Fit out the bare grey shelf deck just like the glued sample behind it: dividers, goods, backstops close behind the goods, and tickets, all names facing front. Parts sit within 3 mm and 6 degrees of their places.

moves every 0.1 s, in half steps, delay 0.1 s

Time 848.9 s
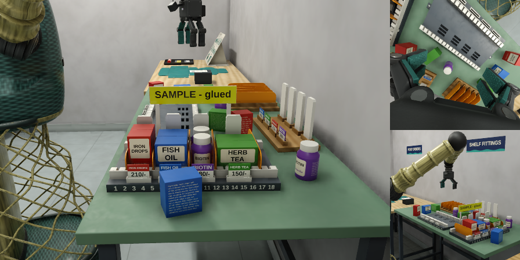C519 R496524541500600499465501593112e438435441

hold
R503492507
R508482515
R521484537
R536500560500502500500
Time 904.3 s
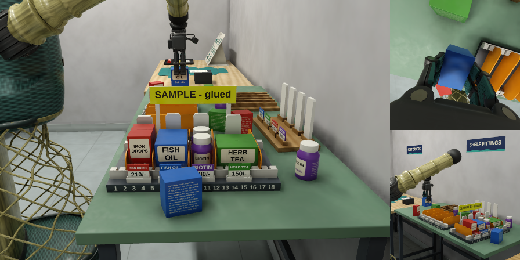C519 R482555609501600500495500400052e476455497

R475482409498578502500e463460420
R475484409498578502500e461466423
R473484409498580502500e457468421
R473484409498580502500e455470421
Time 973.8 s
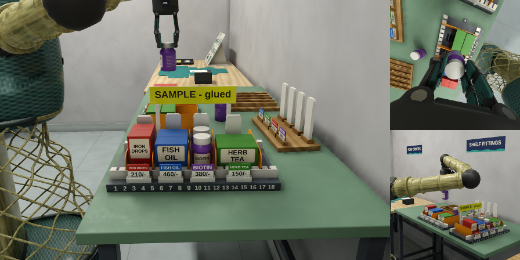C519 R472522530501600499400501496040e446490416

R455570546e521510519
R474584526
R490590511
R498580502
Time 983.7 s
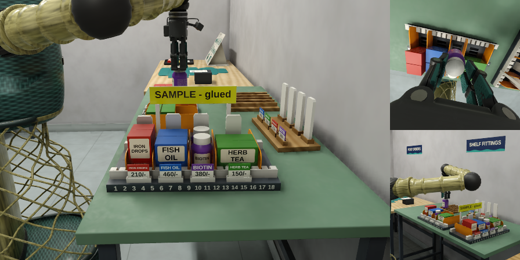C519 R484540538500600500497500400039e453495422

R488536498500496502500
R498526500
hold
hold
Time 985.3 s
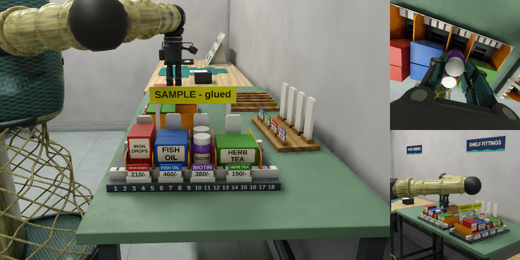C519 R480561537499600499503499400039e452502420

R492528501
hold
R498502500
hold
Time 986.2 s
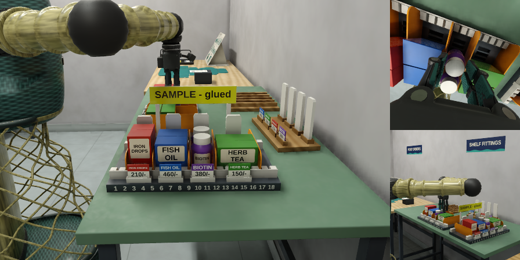C519 R479565537500600499504499400047e452504420

hold
hold
R502480500
R508460501500502500500
R534450501500506500500
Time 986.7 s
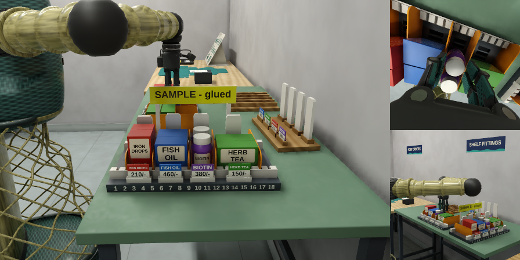C519 R479564537500600499504499400047e452503420

R564454503500514500500
R596462504500532500500e523490526
R615472505500550500497e531494537
R625478504500560500500e533490539
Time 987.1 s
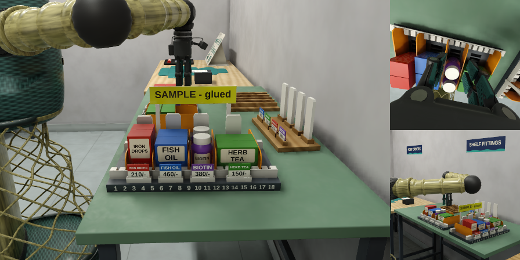C519 R492554537500600500491500400047e455500423

R625480504498564498494e536488546
R625480504498564498500e535486548
R625480504500564498495e535486550
R625480502501566496500e537488554
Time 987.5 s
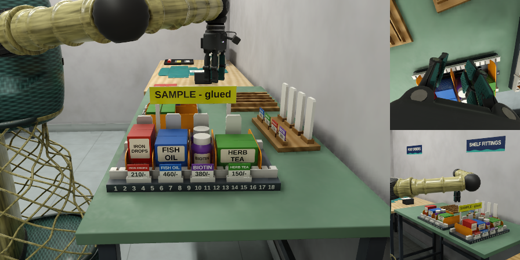C519 R519549538499600499447499415041e462497432

R627480503499566496500e540492560
R627480505498564498500e540488569
R626480507498564498500e540486575
R624482506498560498500e537488578
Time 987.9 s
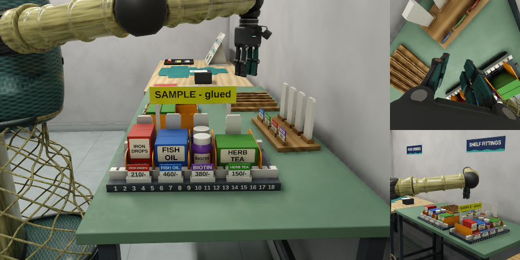C519 R547545538499600500413499450036e471495446

R621484504499554496500e540492585
R603498503499538496500
R580512504499520496500
R546526503
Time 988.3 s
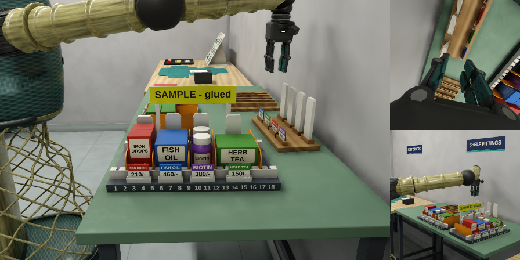C519 R575542538499600500401499488036e481493467

R520532503498502498500
R504524501
R500510500500500498500
hold
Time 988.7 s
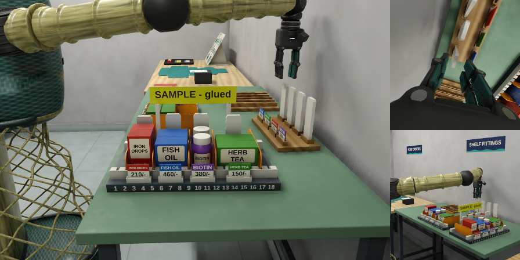C519 R579547538499600499401499489036e482495469

hold
hold
R500508500
R500518498500500498500e499512494
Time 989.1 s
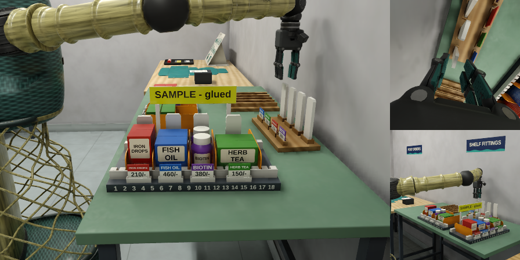C519 R579548539500600499401500489036e481495469

R501522496e501518494
R501524496
R500526498
R500526502
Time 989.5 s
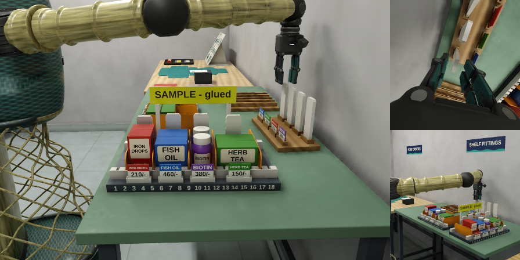C519 R580552538501600499401501489036e481498468

R500516502
R498508500
R498502500
R498498502500502498464
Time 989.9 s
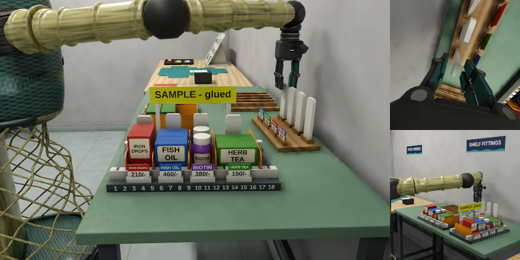C519 R580556538501600499401501489036e481499468

hold
R500498500500500500500
hold
R500500502
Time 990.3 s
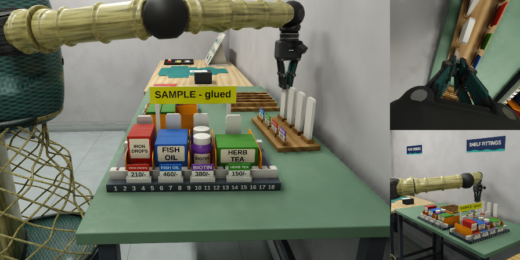C519 R580556538501600500401501490008e481499467

hold
hold
hold
R498480502
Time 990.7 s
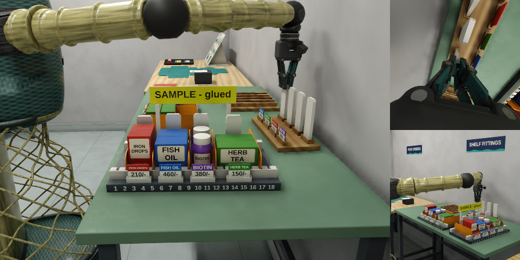C519 R580556538501600499401501490008e481499468

R496460501
R485440506e495480493
R468432513e494480487
R440438523
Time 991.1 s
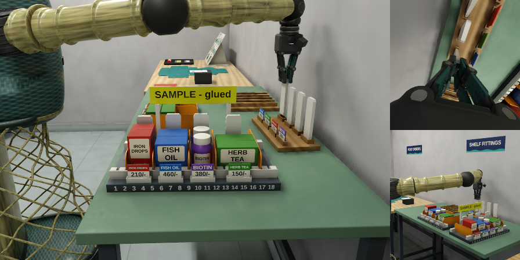C519 R578549538501600500401501490008e481496467

R414448534
R395462539500502502500
R387474542500504502500e482492461
R386486544e485496467
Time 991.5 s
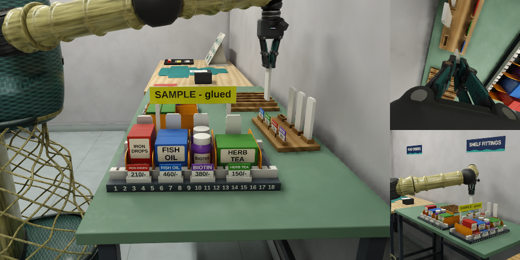C519 R562538545502600499400502490008e477490459

R386490544501502504500e486496472
R386490544501504504500e489496478
R384492546e490496482
R384492544e493492491
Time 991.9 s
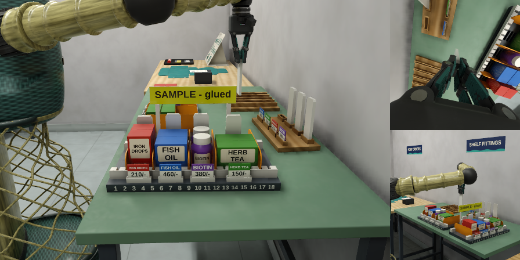C519 R537536554502600500400502493008e473489452

R384492544499502504500e496490497
R384494546499504504500e498490500
R386496546e501488506
R384502546502502502500e503492508
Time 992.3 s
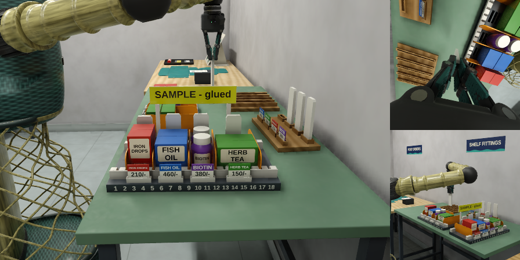C519 R509534564501600499400501495008e472487450

R389508542502502502500e506494515
R406522537e509502520
R427538530
R459556518
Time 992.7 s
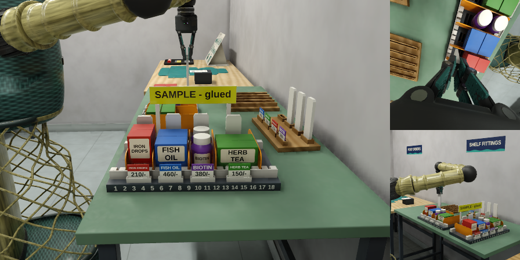C519 R487537572501600500400501496008e474487453

R483566508500502502500
R496560501e506528501
R498548502e505528497
R500528502
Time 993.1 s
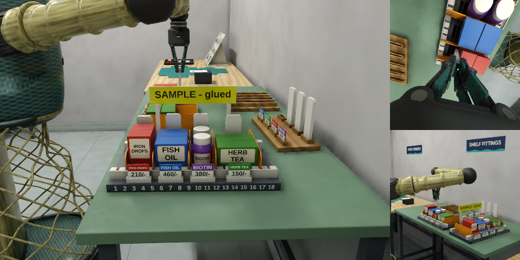C519 R484549574500600499400500497008e475490454

R500510502
R500502502
hold
hold
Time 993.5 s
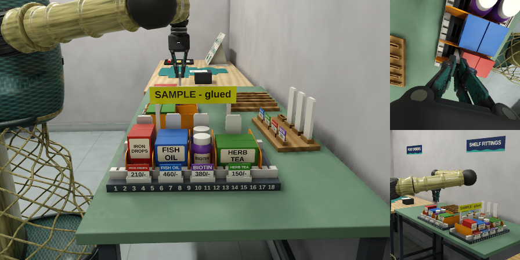C519 R484553574500600499400500497008e475492454

hold
R494506497
R491514495502498500500
R493520495
R496524497
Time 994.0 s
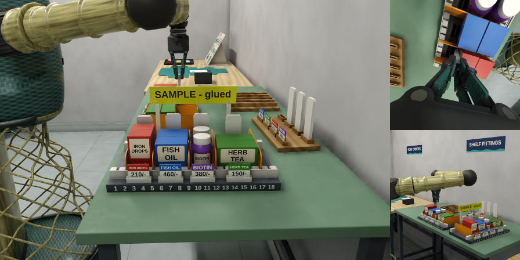C519 R483555573500600500400500496008e475493453

R498526500
R500524502
R500514500
hold
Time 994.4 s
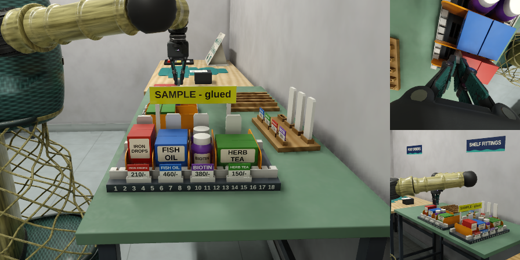C519 R482560573500600500400500496008e475495453

hold
R500502500
R500500500498500500511e502508500
Re502508500
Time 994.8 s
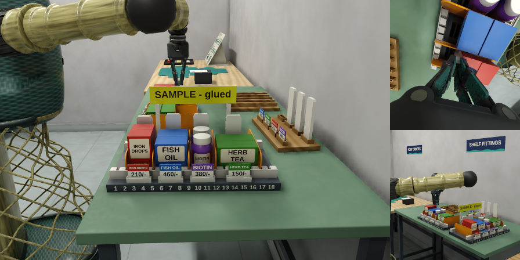C519 R482560573500600500400500496008e475495453

R500500500500500500500
hold
R498498502
hold
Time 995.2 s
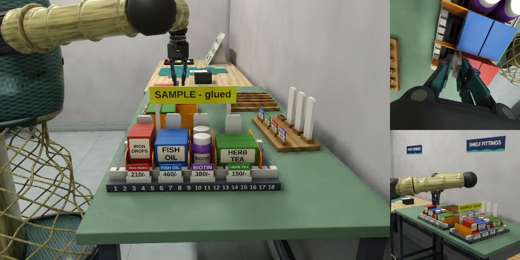C519 R482560573500600500400500496019e475496453

hold
hold
hold
hold
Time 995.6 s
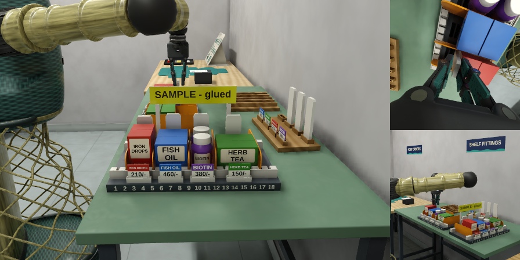C519 R482560573500600500400500496019e475496453

R500480500
R504458499
R520450489
R542456476e488490482
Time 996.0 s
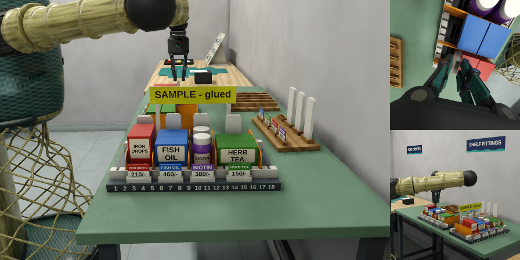C519 R483554573500600500400500496019e474493453

R575466460e486500474
R597478448500498500500e484502471
R608484441e484502471
R610486441500498500505e489504480
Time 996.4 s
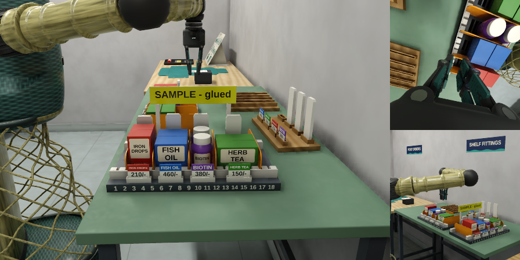C519 R504547561499600500400499495019e470492446

R612488442e492506485
R614490440498498498505e495504491
R614490440498496498500e498500498
R612490442498496498504e503504505
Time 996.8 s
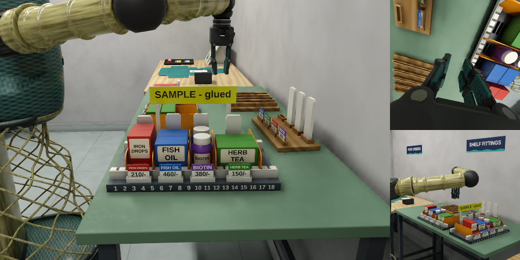C519 R528545548499600500400499493028e469493444

R614488440
R612490442498498498500
R612490442e513502522
R612490442498496498500
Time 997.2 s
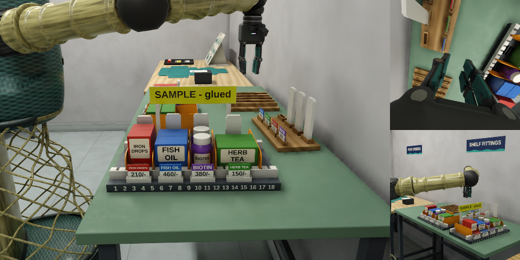C519 R550543537499600500400499492033e471493446

R609494443
R607494443
R592504453e522506544
R572516464e519514537
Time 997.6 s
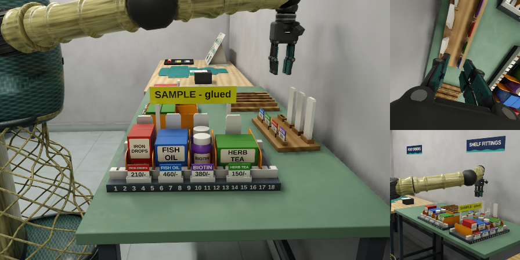C519 R573541524498600500400498490033e475492454

R543530480
R517534492
R502522500
R500508502500498498500
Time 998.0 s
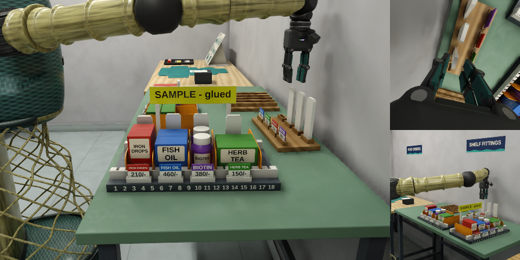C519 R581547519499600499400499490033e478495459

hold
hold
hold
R497518504498500498500
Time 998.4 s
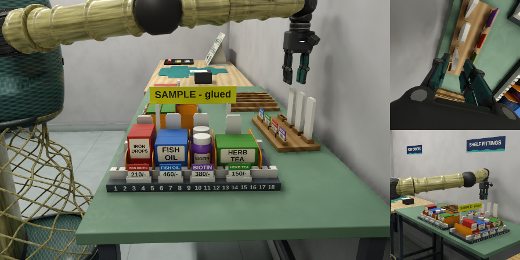C519 R582548520499600500401499489033e478496459

R499540504499500496500
R500552502e499526492
R500548500
R500530502
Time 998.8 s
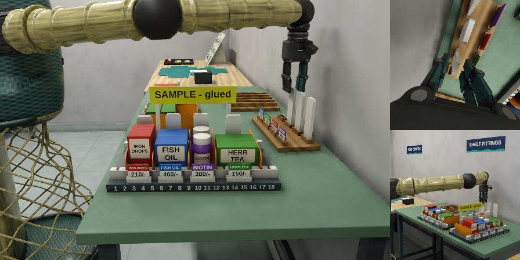C519 R582558520501600499401501489033e478500458

hold
R498498502
R498498502500500500467
hold
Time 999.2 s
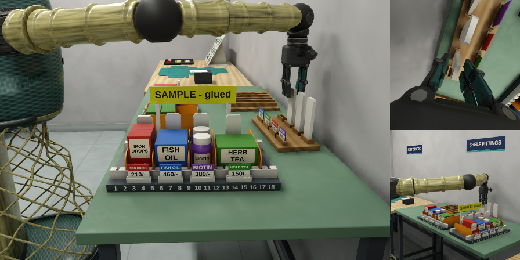C519 R582559520501600499401501489032e478500458

hold
hold
hold
hold
R498476500
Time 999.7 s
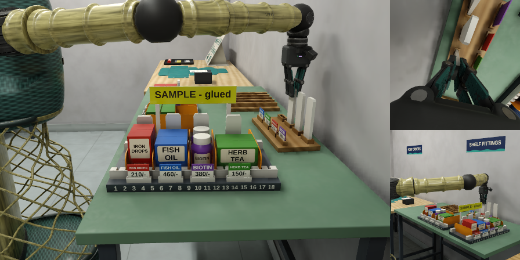C519 R582559520501600499401501489008e478500458

R496454501
R478434509e492478489
R457430518e487476478
R427436528500502500500e476476458
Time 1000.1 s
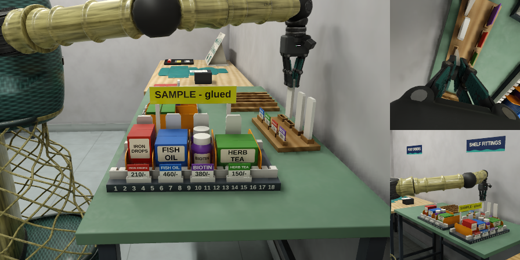C519 R577547522502600499401502489008e476496455

R399450538e475480452
R384468544500502502500e471488449
R380478545499504504500e474496456
R380486547501504504500
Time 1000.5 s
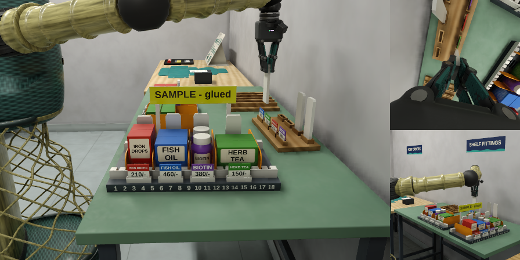C519 R557540529503600499400502491008e471493447

R380490547501504504500
R376492546
R376492546500502502500e485500478
R378492547500504502500e490498486
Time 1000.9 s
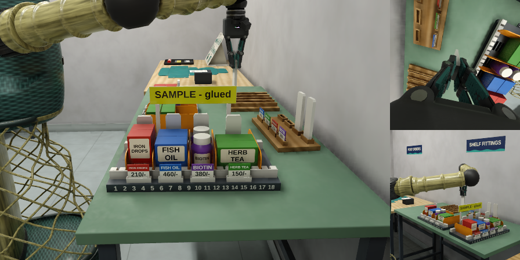C519 R531538539502600499400502493008e466491439

R380494547e493496491
R380496547501504504500e496492497
R378506547e500494502
R393520541e503502505
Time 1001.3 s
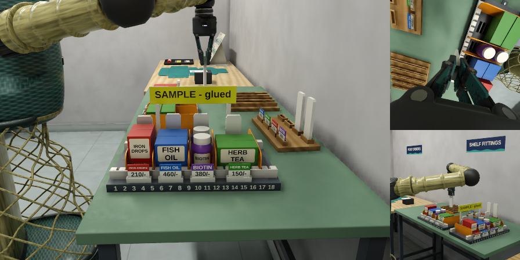C519 R505537549502600499400502496008e464490436

R412534536e507510507
R446554522499502504500
R476568511
R493566503
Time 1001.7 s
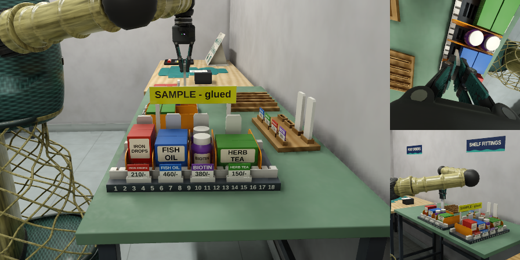C519 R489546555500600499400500497008e465492438

R498554502
R500530502e502520498
R500510502e501514496
Re500502500
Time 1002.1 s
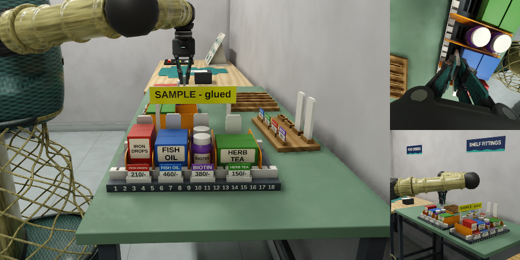C519 R488556556500600499400500497008e466496438

hold
hold
hold
R494504499500500498500
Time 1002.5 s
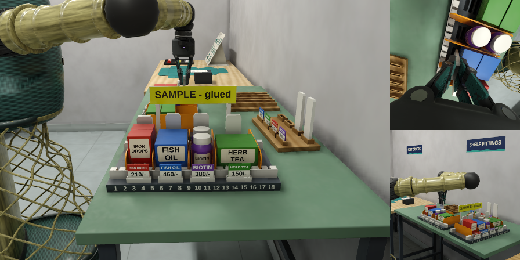C519 R488556556500600499400500497008e466496438

R490510497
R492514497
R496516499502498500500
R498518502
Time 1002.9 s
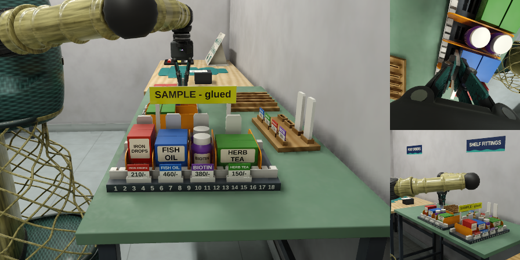C519 R487558555501600499400501497008e465496437

R498518500500500500500
R500520500
R500520500
R500512502
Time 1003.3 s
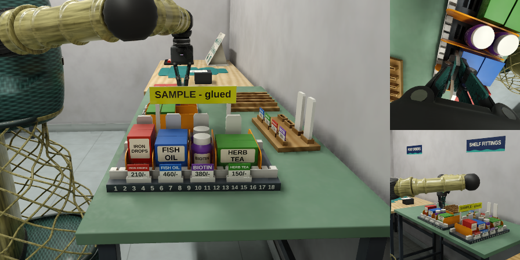C519 R487562555500600500400500496008e465498436

hold
hold
hold
R500502500
R500500500500500500511
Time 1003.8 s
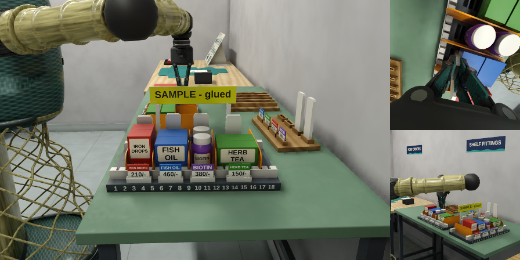C519 R487563555500600500400500496008e466498437

hold
hold
hold
hold
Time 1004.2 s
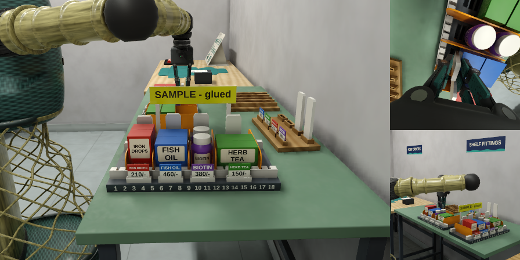C519 R487563555500600500400500496019e466498437

hold
hold
R498480502
R500460502e498492498
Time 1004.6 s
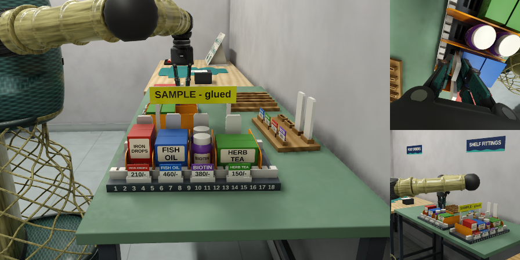C519 R487563555500600500400500496019e466498437

R506448499e497488495
R516448490e495486495
R542452476
R568466462
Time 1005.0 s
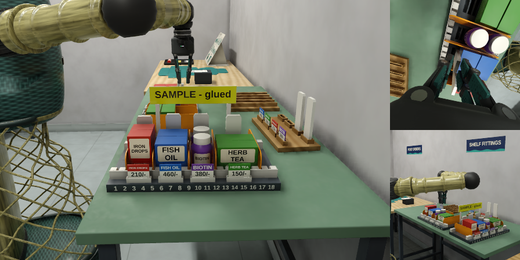C519 R489553554501600500400501496019e465495436

R588476452500498500500
R599484446500498500503e488508482
R604488442500498500500
R605492443498498498504
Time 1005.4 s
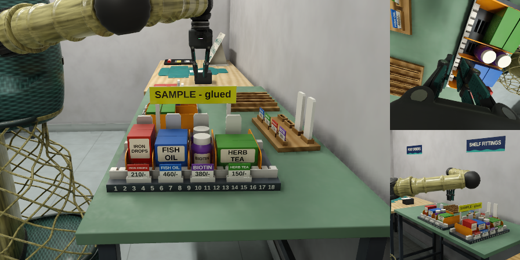C519 R507547544500600500400500496022e462495432

R605490443498498498500
R604490442498496498504e503502505
R604488442e507504509
R603490444498498498503e512500516
